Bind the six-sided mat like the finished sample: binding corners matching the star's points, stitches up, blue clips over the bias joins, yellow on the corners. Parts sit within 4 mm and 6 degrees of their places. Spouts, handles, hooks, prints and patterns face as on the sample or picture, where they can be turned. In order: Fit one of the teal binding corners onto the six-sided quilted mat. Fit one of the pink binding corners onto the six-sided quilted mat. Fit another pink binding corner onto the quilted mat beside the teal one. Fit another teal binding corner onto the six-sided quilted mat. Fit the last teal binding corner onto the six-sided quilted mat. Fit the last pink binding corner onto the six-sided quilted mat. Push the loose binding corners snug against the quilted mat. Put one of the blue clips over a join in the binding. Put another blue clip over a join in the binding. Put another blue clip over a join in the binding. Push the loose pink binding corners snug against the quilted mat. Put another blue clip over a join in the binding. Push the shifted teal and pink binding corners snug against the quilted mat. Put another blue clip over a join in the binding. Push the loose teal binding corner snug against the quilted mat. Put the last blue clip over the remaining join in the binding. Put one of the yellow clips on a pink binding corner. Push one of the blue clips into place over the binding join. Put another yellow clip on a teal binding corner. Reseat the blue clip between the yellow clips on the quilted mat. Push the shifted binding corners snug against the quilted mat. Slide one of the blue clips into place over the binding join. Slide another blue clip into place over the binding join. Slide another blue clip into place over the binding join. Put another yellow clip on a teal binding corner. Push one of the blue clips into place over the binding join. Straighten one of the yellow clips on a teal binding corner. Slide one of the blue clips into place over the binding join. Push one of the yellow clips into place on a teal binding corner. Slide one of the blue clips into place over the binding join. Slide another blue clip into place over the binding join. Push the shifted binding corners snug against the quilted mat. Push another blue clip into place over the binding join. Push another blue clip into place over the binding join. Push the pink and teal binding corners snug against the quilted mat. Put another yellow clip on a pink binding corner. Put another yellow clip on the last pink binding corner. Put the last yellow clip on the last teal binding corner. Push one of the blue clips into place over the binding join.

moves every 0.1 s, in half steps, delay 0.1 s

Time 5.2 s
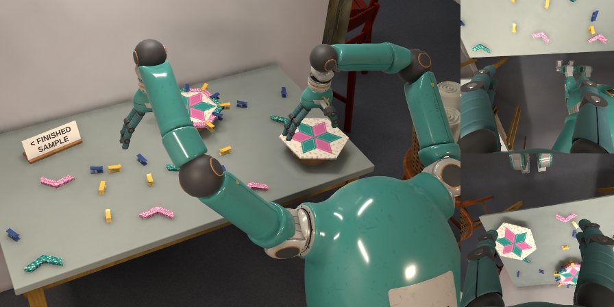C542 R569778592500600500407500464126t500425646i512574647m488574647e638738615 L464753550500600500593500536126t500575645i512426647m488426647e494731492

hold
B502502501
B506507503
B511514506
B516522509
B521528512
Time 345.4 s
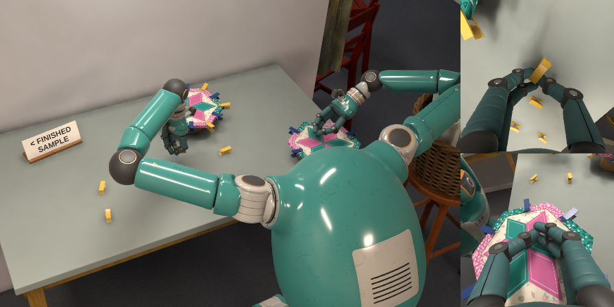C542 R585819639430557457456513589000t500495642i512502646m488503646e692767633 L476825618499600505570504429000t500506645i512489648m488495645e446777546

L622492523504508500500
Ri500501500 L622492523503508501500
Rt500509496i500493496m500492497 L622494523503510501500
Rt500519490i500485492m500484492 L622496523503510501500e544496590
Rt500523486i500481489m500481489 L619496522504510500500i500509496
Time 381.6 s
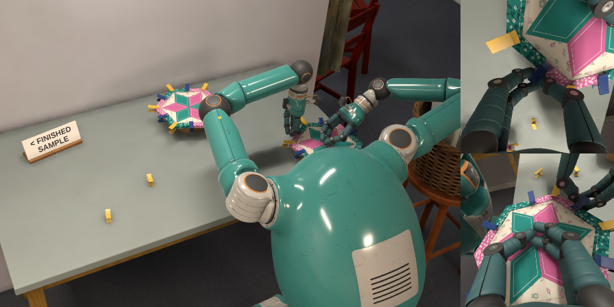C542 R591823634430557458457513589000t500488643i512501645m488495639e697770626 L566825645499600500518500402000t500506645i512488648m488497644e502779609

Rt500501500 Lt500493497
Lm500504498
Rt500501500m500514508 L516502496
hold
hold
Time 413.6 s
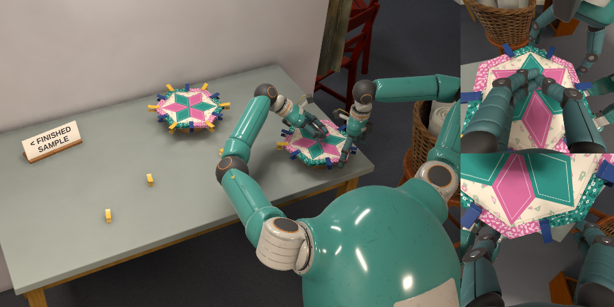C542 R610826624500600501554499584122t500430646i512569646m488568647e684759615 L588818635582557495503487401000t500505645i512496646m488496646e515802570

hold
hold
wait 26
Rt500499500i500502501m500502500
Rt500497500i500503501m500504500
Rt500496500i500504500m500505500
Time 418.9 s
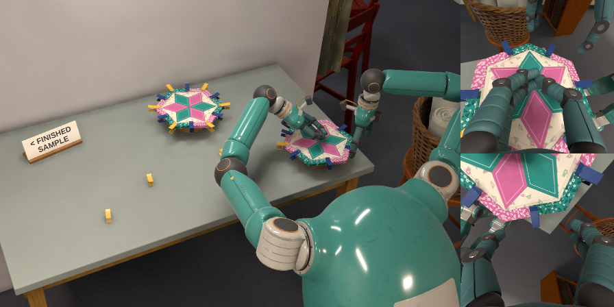C542 R619816629501600500536500593101t500440645i512558646m488558647e692759610 L588819635582557495503487401000t500505645i512496646m488496646e514803570

R531482583496440497500i500499500e489498506
R502488592495438498500t500502501i500493500m500494500e460492522 Le496494500
R474492591495438498500t500498500i500498500m500498500
R449498578495438498500t500501500i500497500m500498500
R429506559495438498500t500514500i500491500m500490500
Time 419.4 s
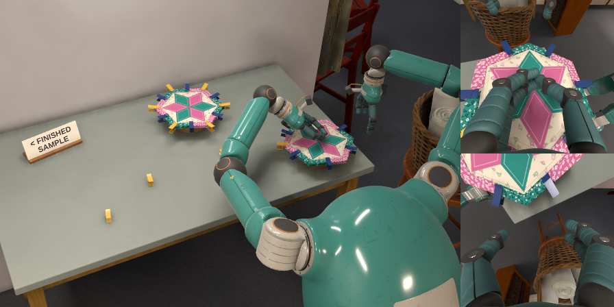C542 R621812652504600496482505598091t500444646i512551647m488552647e680759617 L588819635582558495503487401000t500505645i512496646m488496646e514802570

R416512534496440500500t500503500i500501500m500501500
R412518514496444500500
R428520501498454501500m500505500
R451524497498468501500i500503500
R476526497498484501500e480502504
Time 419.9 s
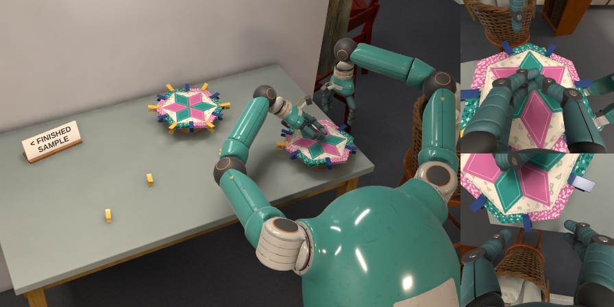C542 R602815658507600494441509580087t500447646i512551647m488552647e663761623 L588819635582557495503487401000t500505645i512496646m488496646e514802570

R490526499e490502503
R498516501
hold
R500500500
hold
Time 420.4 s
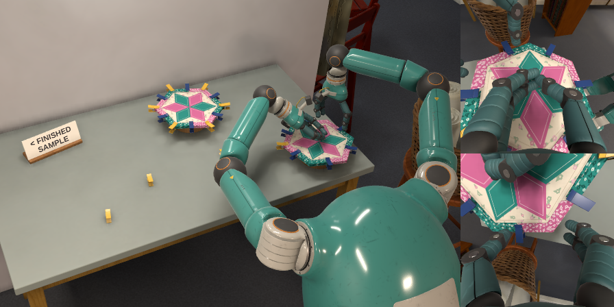C542 R599820658507600493435510575088t500447646i512552647m488552647e660762624 L588819635582557495503487401000t500505645i512496646m488496646e514802570

hold
hold
hold
hold
hold
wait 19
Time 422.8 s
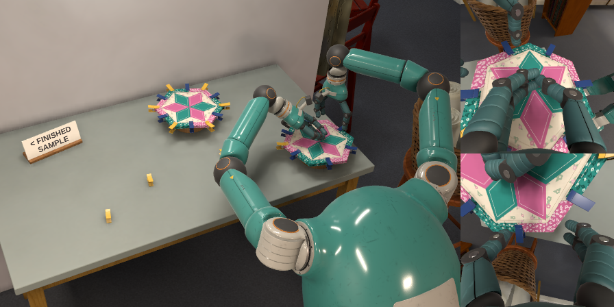C542 R599820658507600493435510575088t500447646i512552647m488552647e660762624 L588819635582557495503487401000t500505645i512496646m488496646e514802570

hold
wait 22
R500506500 L500508500
R500512500 L501518502
R501516497 L501528502
R501516497 L500534500
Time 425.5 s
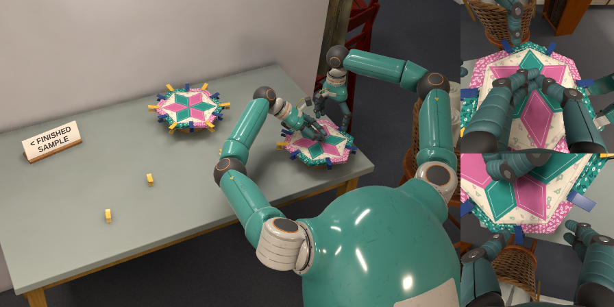C542 R599821658507600493435509575088t500447646i512552647m488552647e660763624 L588821635582557495503487401000t500505645i512496646m488496646e514803569

L499534498
R499506503 Lt500497499m500500501
hold
hold
Lt500498498m500499501
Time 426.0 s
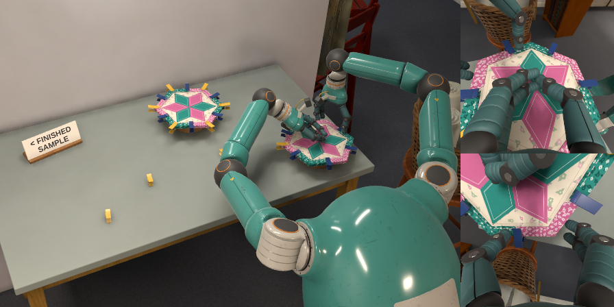C542 R599824657507600493435510575089t500447646i512552647m488552647e660764625 L588821635583556496503489401000t500505645i512496646m488499644e514804569

Lt500498498
Lt500498499
R497502504
hold
Lm500498502
Lt500498499
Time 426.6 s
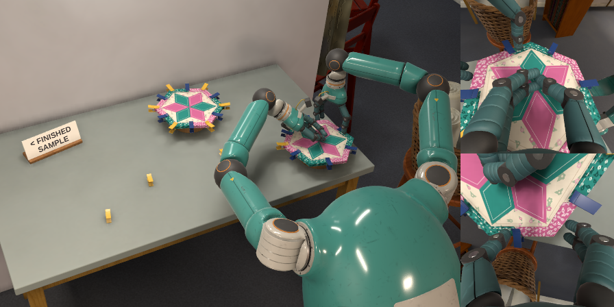C542 R599824657507600493435509575089t500446646i512552647m488552647e660764625 L588821635583556496503489401000t500506645i512496646m488498644e514804569

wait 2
R499500503t500506500i500495500m500496500
hold
R497500504
Rt500499500i500499500m500501500 Lt500499499
Rt500504500i500497500m500497500 Lm500498502
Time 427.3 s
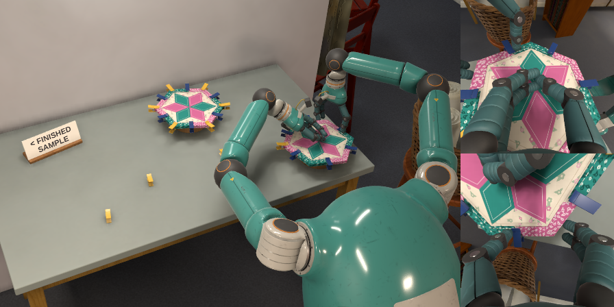C542 R598823658507600493435510575080t500451646i512548647m488549647e660764625 L588821635583556496503489401000t500506645i512496646m488498644e514804569

R499502503
Rt500506500i500495500m500495500
Rm500496500
Rt500505500i500495500
Rt500499500i500499500m500501500
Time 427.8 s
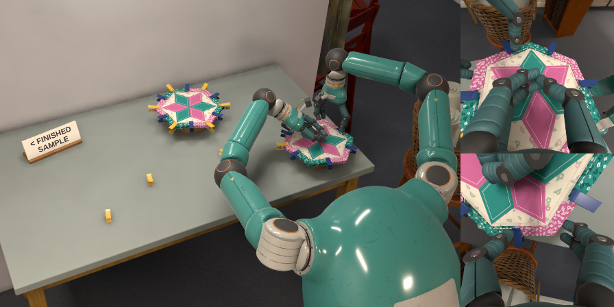C542 R598823658507600493435510575076t500453646i512547647m488545647e660764625 L588821635583556496503489401000t500506644i512496646m488498644e514804569

hold
hold
Lm500497502
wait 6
Rt500501500
Rt500501499
hold
Lt500499500
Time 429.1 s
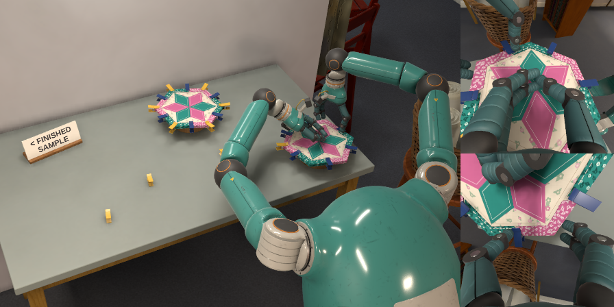C542 R598824658507600493435510575077t500452645i512547647m488546647e660764625 L588821635583556496503489401000t500506644i512496646m488498643e514804569

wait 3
R499502503 Lt500499499
Rt500503501i500498500m500498500
Rt500509501i500493500m500494500
Rt500514500i500489500m500490500
Rt500508500i500493500m500495500
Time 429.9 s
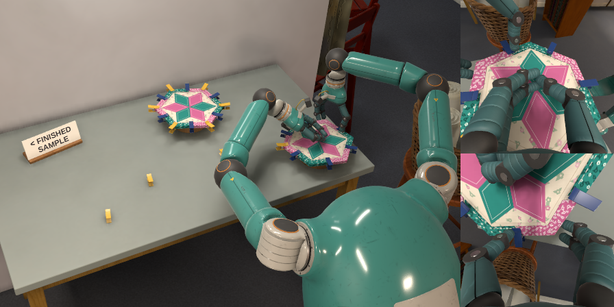C542 R598823658507600493435510576070t500456646i512545647m488541647e660764625 L588821635583556496503489401000t500506644i512496646m488498643e514804569

Rt500499500i500499500m500503500
Rt500495500
Rt500494500
hold
Rt500497500
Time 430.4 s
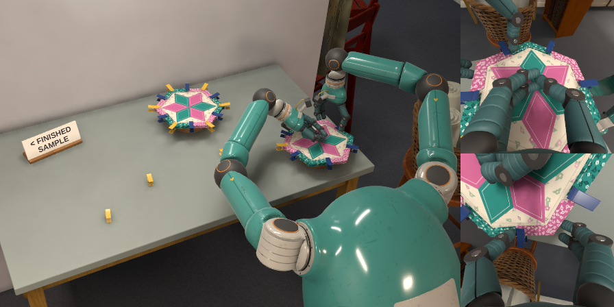C542 R598824658507600493435510575072t500455645i512545647m488544647e659764625 L588821635583556496503489401000t500506644i512496646m488498643e514804569

hold
hold
Rt500496500i500503500m500504500
Rt500497500i500504500
Rt500498500
hold
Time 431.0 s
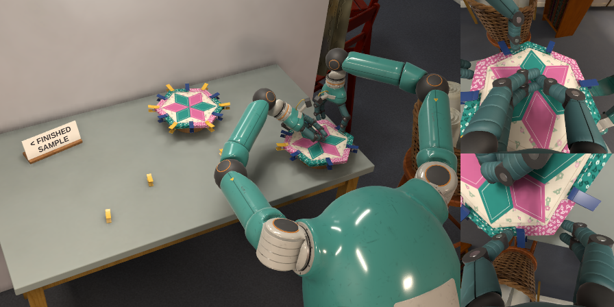C542 R598824658507600493435509575079t500451645i512547647m488547647e660764625 L588821635583556496503489401000t500506644i512496646m488498643e514804569

hold
hold
R499498503
R499486503
R504476498501500502500
R514478488507502505500 Lt500499500
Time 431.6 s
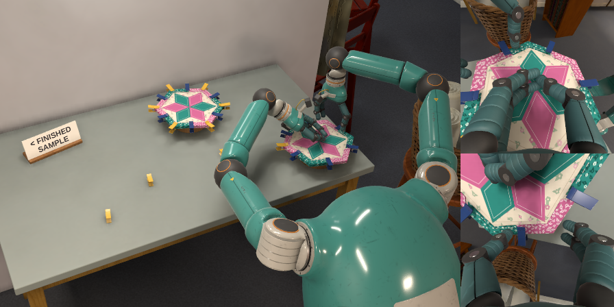C542 R599821658506600494435509575080t500451645i512548647m488548647e660763624 L588821635583556496503489401000t500506644i512496646m488498643e514804569

R526486477511506508500
R534494470515508510500
R537500468517508514500
R536502467515508515500
R533504469512506514500
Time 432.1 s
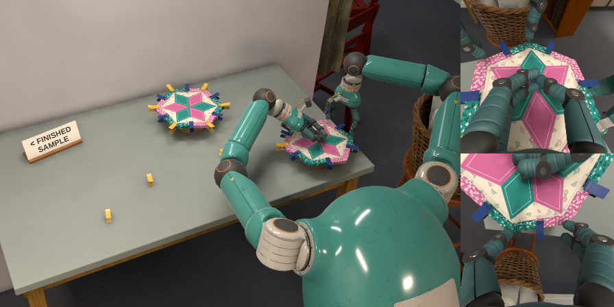C542 R607819650496600507440491580080t500451645i512548647m488548647e679761618 L588821635583556496503489401000t500506644i512496646m488498643e514804569

R520512482507504508500
R509518495
R500514500500500500500 Lm500497503
hold
R499502503
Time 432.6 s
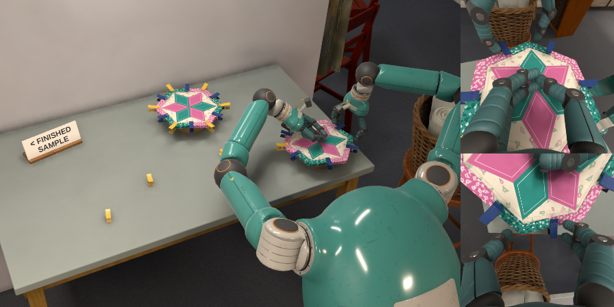C542 R610821647492599511442486580080t500451645i512548647m488548647e685762616 L588821635583556496503489401000t500506644i512496646m488498643e514804569

hold
hold
hold
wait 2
R498506501
R498512501
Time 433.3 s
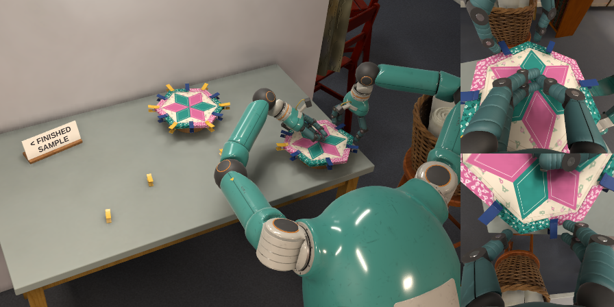C542 R610821647492599511442486580080t500451645i512548647m488548647e685762616 L588821635583556496503489401000t500506644i512496646m488498643e514804569

R499514503
R499512503
hold
hold
hold
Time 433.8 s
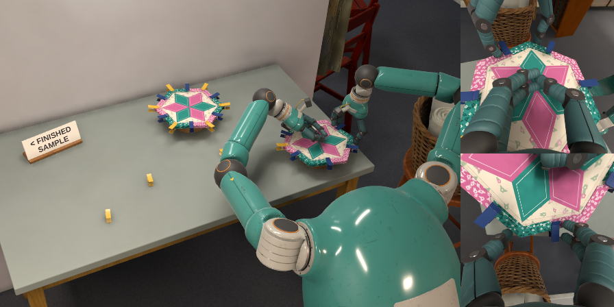C542 R610823647492599511442486580080t500451645i512548647m488548647e685763616 L588821635583556496503489401000t500506644i512496646m488498643e514804569

Lm500496502
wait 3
Rt500504500i500491500m500498500
hold
hold
Ri500492500
Rt500502500i500490499
Rt500504500i500488499
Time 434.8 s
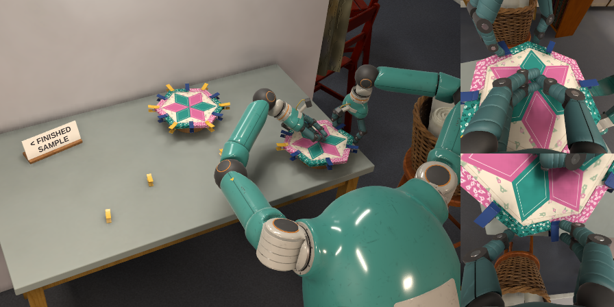C542 R609823647492599511442486580073t500453645i512542647m488546647e685763616 L588821635583556496503489401000t500506644i512496646m488498643e514804569

Rt500505500i500488498
Rt500506500
Ri500492499
Ri500496501
Ri500501502 Lm500497503
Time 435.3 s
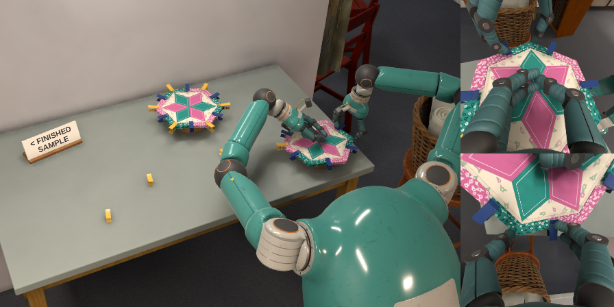C542 R610823647492599511442486580068t500456646i512535646m488546647e685763616 L588822635583556496503489401000t500506644i512496646m488498643e514804569

Rt500502499i500504502
Rt500501500i500507502
Rt500499499i500510501
Rt500497500i500512501
Rt500496500i500513500
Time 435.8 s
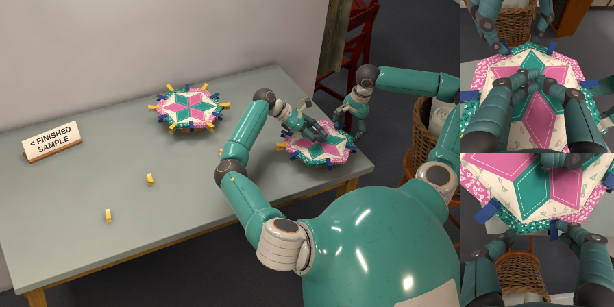C542 R610823647492599511442486580071t500456645i512541647m488546647e685763616 L588821635583556496503489401000t500506644i512496646m488498643e514804569

Rt500496501i500505499
Rt500498501i500498498
Rt500501500i500493499
Ri500492500
Rt500502500
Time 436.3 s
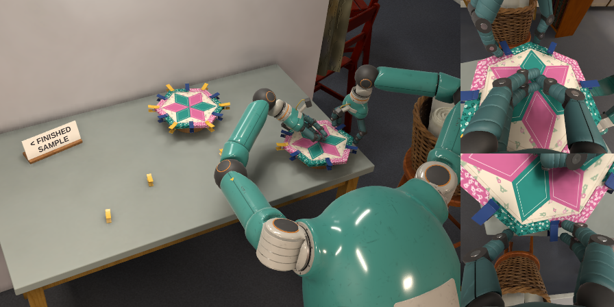C542 R610823647492599511442486580075t500453646i512544646m488546647e685763616 L588821635583556496503489401000t500506644i512496646m488498643e514804569

R499496503t500492500i500511501m500508500
R501486502i500515500e500488496
R498476501i500513500
R498472501i500505499
R499480503
